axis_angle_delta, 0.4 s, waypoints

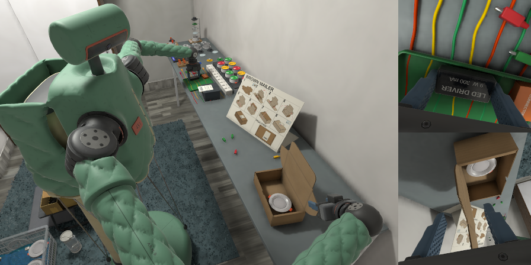R 801 -231 209, -11 71 -70, -99 -15 0, 56. L 300 1074 17, 0 0 -100, 93 37 0, 74. Base. Camera 424 -737 989, -5 76 -65, 100 2 -5

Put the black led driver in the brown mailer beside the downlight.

left position: 0.4 -1.3 8.9; rotation: -0.02 0.14 -0.99 0.5; gripper: 7.1
base: 0.0 0.0 0.0
